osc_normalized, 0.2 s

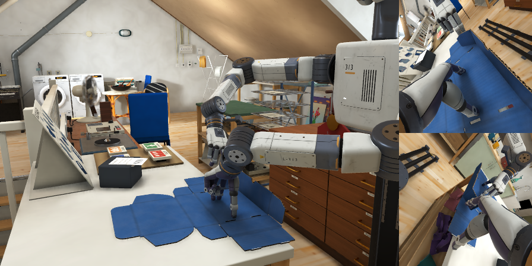R 516 -219 889, 22 -1 -98, 4 100 0, 96, tips 15 -12 123, 23 106 124, 7 106 125, -10 40 66, -21 39 60. L 599 10 865, 7 -2 -100, 4 100 -2, 96, tips 17 12 122, 24 -105 124, 6 -107 125, -10 -40 66, -21 -39 60. Base. Camera 969 810 1264, -35 -91 -22, -93 36 -3

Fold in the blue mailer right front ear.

[0.076, 0.136, 0.026, 0.009, 0.162, 0.003, -1.00, 0.000, 0.000, 0.000, 0.000, 0.000, 0.000, 0.000, 0.000, 0.000, 0.000, 0.000, 0.000, 0.000, 0.000, 0.000, 0.000, 0.000, 0.000, 0.000, 0.000, 0.000, -0.84, -0.006, 0.002, 0.004, 0.000, 0.000, 0.000, 0.000, 0.000, 0.000, 0.000, 0.000, 0.000, 0.000, 0.000, 0.000, 0.000, 0.000, 0.000]
